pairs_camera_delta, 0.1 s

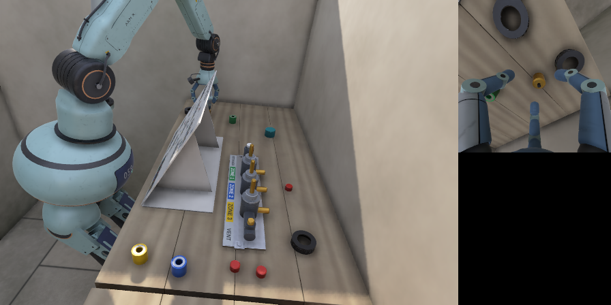R -101 -222 1186, -7 84 53, -30 -53 80, 75, tips 0 -45 146, 40 23 146, -39 22 146. Base. Camera 521, 8 -84 -53

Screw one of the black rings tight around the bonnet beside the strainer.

position x=-44 y=-2 z=+23 rotation rx=+0.5 ry=-3.2 rz=-1.5 grip=+1 thumb thumb_x=+0 thumb_y=+0 thumb_z=+0 index index_x=+0 index_y=+0 index_z=+0 middle middle_x=-1 middle_y=+1 middle_z=+0
